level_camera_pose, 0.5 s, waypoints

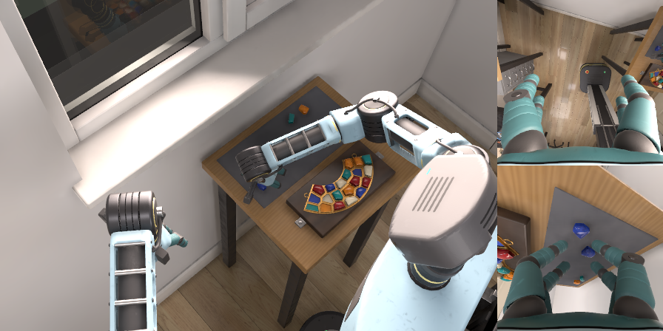R 68 1316 713, 17 91 38, -92 1 39, 32, tips 19 -25 131, 19 24 131, -19 24 131, -19 -24 131. L -158 977 341, 0 100 0, 58 0 81, 112, tips 19 66 131, 19 -66 131, -19 -66 131, -19 66 131. Base. Camera 1366, 2 87 49, 100 -2 0
R517829428517591538408501539032t500500500i500500500m500500500r500500500 L461744335500600500558500581112t500500500i500500500m500500500r500500500 B500500500

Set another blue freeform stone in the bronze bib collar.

R517836428515591538408500538032i500500501
